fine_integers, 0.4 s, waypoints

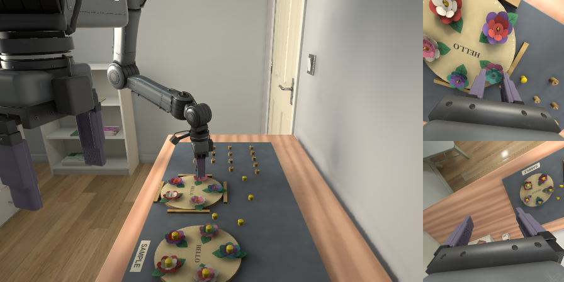R 326 -430 374, 0 0 -100, 0 100 0, 94. L 269 190 57, 0 0 -100, -46 89 0, 34. Base. Camera 580 -662 530, -28 89 -37, 96 29 -1
32564,-42976,37363,8,31415,0,9400,26859,19017,5701,7430,-30517,15,3424,0,0,0

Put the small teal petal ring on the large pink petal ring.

32544,-42958,37353,6,31416,-1,9400,26809,19039,4550,7431,-30519,16,3405,-5,12,1
